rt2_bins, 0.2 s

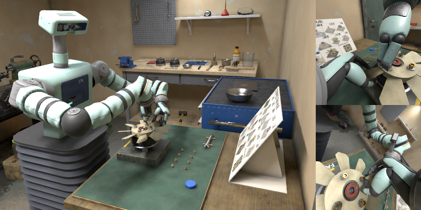R 433 39 153, 0 0 -100, -20 98 0, 9, tips 14 24 90, 15 55 92, 5 36 62. L 463 75 120, -26 -59 -76, -92 40 0, 18, tips 13 -18 104, 12 -61 105, 5 -36 58. Base. Camera 885 -912 583, -37 87 -32, 93 37 -4

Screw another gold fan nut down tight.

0 128 128 122 127 127 131 230 128 128 128 128 128 128 128 128 128 128 128 128 128 128 128 245 128 128 128 128 128 128 128 128 128 128 128 128
